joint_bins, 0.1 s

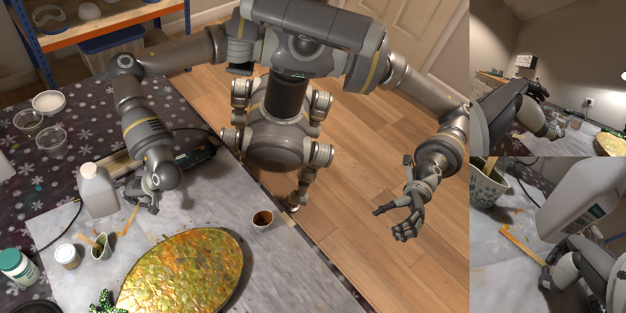R joints 135 58 -111 99 65 -100 141, 688 -394 0, 0 0 -100, -15 -99 0, 1, tips 15 29 90, 15 47 91, 5 37 59, -8 34 53, -18 33 47. L joints 48 68 -12 122 -1 -6 124, 719 232 183, 48 -83 -28, -81 -30 -50, 61, tips 13 -2 104, 18 -76 105, 3 -76 105, -10 -77 102, -23 -77 91. Torso joints 71. Camera 1160 -111 911, -61 -4 -79, -15 99 7

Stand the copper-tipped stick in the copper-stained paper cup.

130 129 129 129 129 125 127 1 128 128 128 128 128 128 128 128 127 128 128 127 128 128 128 128 128 128 128 128 128 128 195 128 128 128 128 128 128 128 128 128 128 128 128 128 128 128 128
